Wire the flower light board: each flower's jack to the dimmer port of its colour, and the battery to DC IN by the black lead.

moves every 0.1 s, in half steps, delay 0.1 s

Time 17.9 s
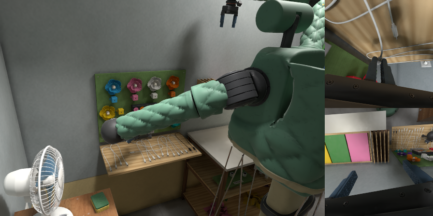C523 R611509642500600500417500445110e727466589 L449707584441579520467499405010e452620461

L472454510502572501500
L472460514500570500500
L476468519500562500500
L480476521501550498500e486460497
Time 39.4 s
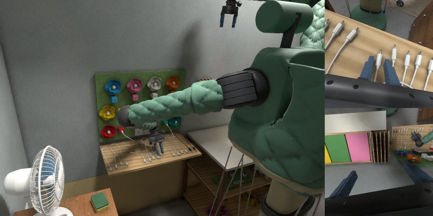C523 R611509643500600500417500445110e727466589 L509726575532579448415500447025e464618497

hold
hold
hold
hold
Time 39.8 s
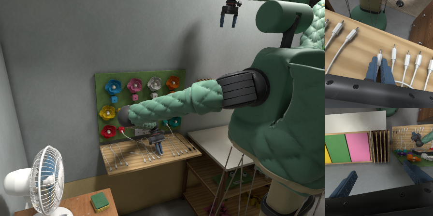C523 R611509643500600500417500445110e727466589 L509726575532579448415500447010e464618497

L501486498505510503500
L500476500511522506500e498478517
L497460501517536507500e491464518
L495448504523550508500e485456510
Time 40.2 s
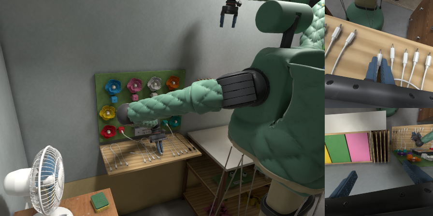C523 R611509643500600500417500445110e727466589 L509722575524583449409500458010e462615497

L491440509529560509500e481448506
L487436511531566505500e478444499
L484436512531568501500e475446491
L482436513529570497500e475448484
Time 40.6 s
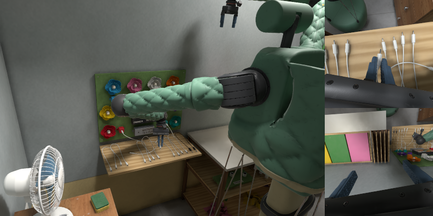C523 R612509643500600500417500445110e727466589 L506710577499593464400500503010e457603496

L481438515524570493500
L479440518521572491500
L476442519516572491500
L476444519512572490500e483456484
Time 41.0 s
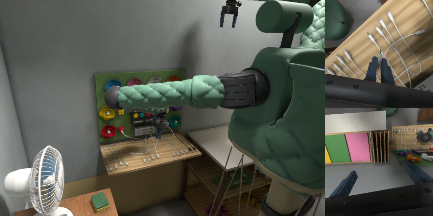C523 R611509643500600500417500445110e727466589 L502696582490598485417501555010e450591490

L473446520508574493500e488456493
L473448522505576496500e493462501
L468452521500576500500e496464507
L466454525499576506500e500462516
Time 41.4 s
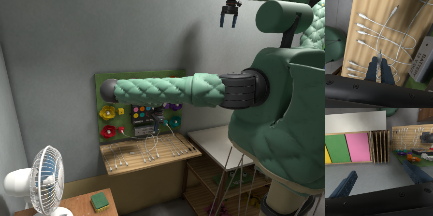C523 R611510643500600500417500445110e727467589 L497686586490599495454500589010e447581487

L466456525498574512500e504464522
L465458527499576518500e503462520
L463464526504572522500e501464512
L463466528507572524500
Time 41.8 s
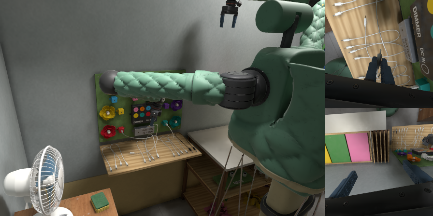C523 R611510643500600500417500445110e727466589 L488676593478598504517500599010e446572488

L464468529511572526500
L464472529515572526500
L466478529521568525500e492486477
L470484527523562521500e489490469
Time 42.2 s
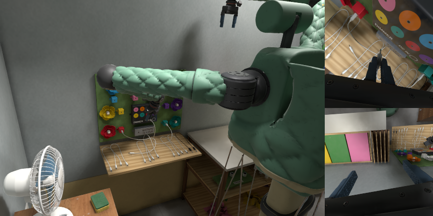C523 R611509643500600500417500445110e727466589 L481671600468591528565500576010e444564485

L474488523522554519500e492500473
L483492516520542513500
L488496510514530508500
L494498506509520505500
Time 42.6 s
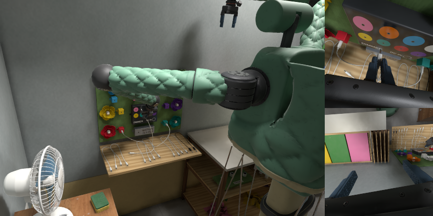C523 R611509643500600500417500445110e727466589 L476669605473581552589500546010e442563477

L498498504505508503500
hold
L501496498
hold
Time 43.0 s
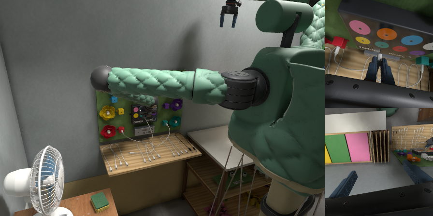C523 R611509643500600500417500445110e727466589 L475669607475579556591500541010e441564475

hold
hold
L499498502
L497496505501498498500
L499496506
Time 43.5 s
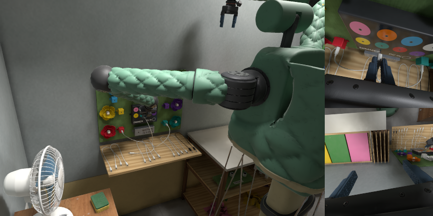C523 R611509643500600500417500445110e727466589 L475669607475579556591500541010e441564475

L499498506
L496498507
L495496509
L494496511
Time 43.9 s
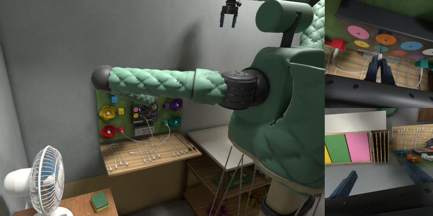C523 R611509643500600500417500445110e727466589 L474669609475579556591499541010e442564477

L494496511
L493496512
L493498512
L492498514
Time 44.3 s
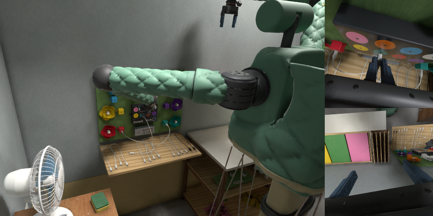C523 R611509642500600500417500445110e727466589 L473669611475579556591499541010e442564478

L492498514
L492498514
L492498514
hold
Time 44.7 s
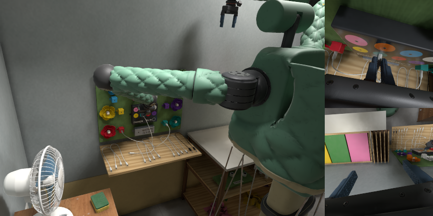C523 R611509642500600500417500445110e727466590 L473669612475580555591499542010e443563480

hold
hold
L497496505
L502496496
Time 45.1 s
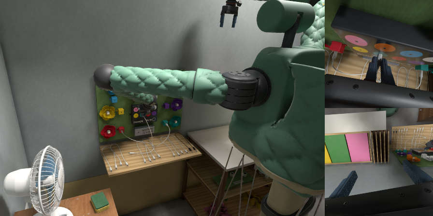C523 R611509642500600500417500445110e726466590 L473669612475580555591499541010e443563480

L503496495
hold
hold
L504496497502500501512
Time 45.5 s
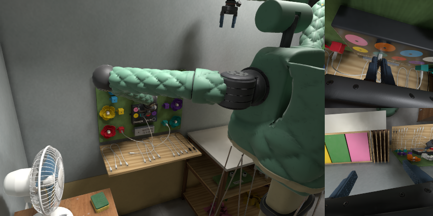C523 R611510643500600500417500445110e727466589 L473669612475579556591499542010e442564479

hold
hold
L502496496
L500496496
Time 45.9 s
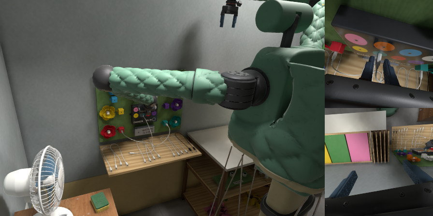C523 R611509642500600500417500445110e727466589 L473668612475578557591499542022e442564479

L506494485
L511490467
L518488441
L518490416500498500504
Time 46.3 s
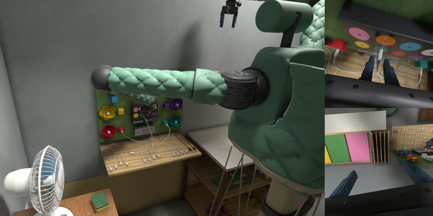C523 R611510643500600500417500445110e727466589 L474668609474578557591500542022e441564476

L510508401500482500500e489512449
L498528397498464499500
L483550409498450499500
L470566429500440500500
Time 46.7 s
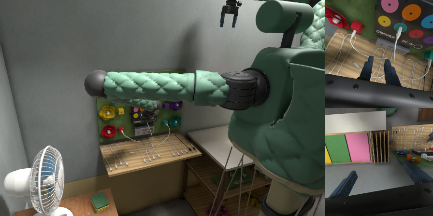C523 R611509642500600500417500445110e727466589 L475671586465579551582499558026e439566463

L465578447500436500500
L461580463500436500500
L460586474497438501500e521564554
L460590481497438501500e525564563
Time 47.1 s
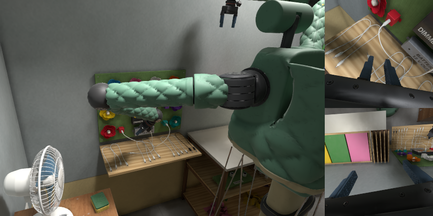C523 R611510643500600500417500445110e727466589 L466689576446579529546499589026e440580464

L463588489500444500500
L469584495500452500500
L479574498500462500500
L487562500500474500500
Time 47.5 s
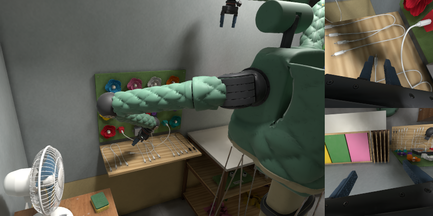C523 R611509643500600500417500445110e727466589 L459709574439579504507500600026e446594475

L493540501500486500500
L499526497
L501510498
L501502498
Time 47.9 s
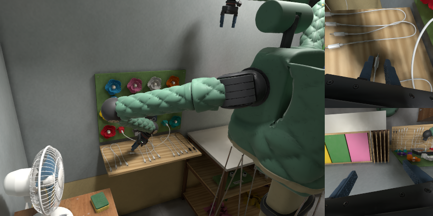C523 R611509643500600500417500445110e727466589 L457717574439579498498500600026e449602479

hold
hold
L502510496501498503500
L502524496e513516523
